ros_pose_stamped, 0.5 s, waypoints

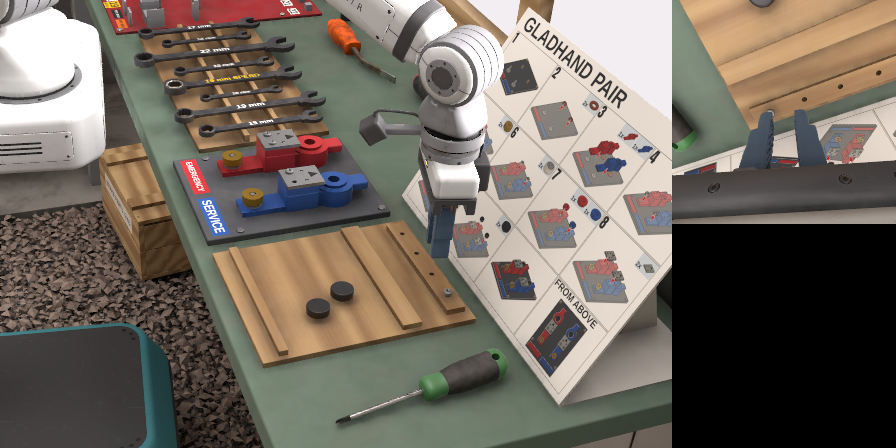R 543 -527 84, 0 0 -100, 12 99 0, 18. Base. Camera 193 -1447 775, 20 80 -57, 98 -20 5
pose: {position: {x: 0.5435, y: -0.5272, z: 0.0840}, orientation: {x: 0.062, y: 0.998, z: 0.001, w: 0.002}}
gripper: {position: 0.0185}
base: {forward: 0.0000, left: 0.0000, turn_left: 0.000}

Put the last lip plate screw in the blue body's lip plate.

pose: {position: {x: 0.5557, y: -0.5460, z: 0.0486}, orientation: {x: -0.072, y: 0.997, z: -0.003, w: 0.004}}
base: {forward: 0.0002, left: 0.0000, turn_left: 0.000}
